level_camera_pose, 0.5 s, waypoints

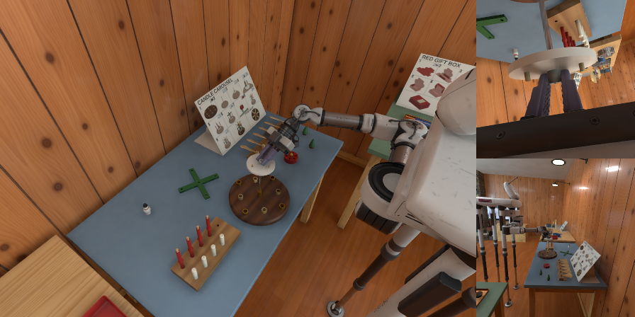R 91 743 710, -65 58 -50, 61 0 -80, 16. Base. Camera 990, 0 72 70, 100 0 0
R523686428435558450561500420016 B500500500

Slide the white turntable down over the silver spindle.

R525699428435558450561500420000
